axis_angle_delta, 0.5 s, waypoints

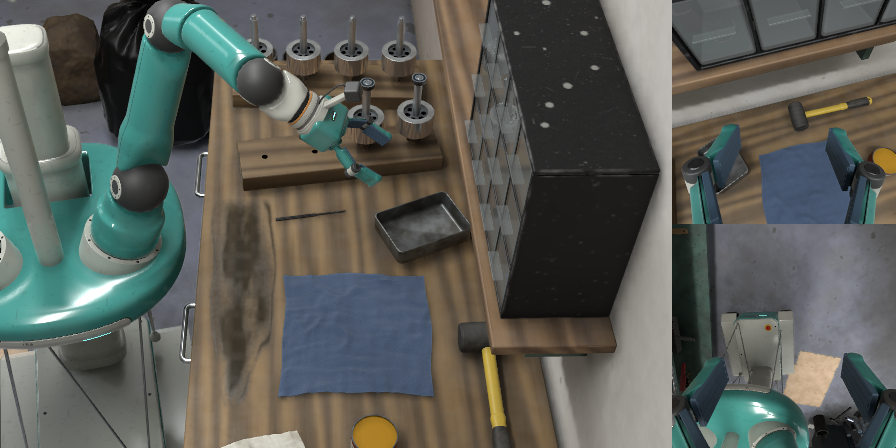R 523 -198 249, 0 0 -100, 0 -100 0, 96. L 335 586 427, 29 76 -58, 89 -43 -13, 76. Camera 1464 235 1540, -66 16 -73, 22 97 2

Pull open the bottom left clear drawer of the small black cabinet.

right position: 0.0 0.0 0.0
left position: -2.5 12.7 0.8; rotation: 0.45 -0.55 0.70 19.2
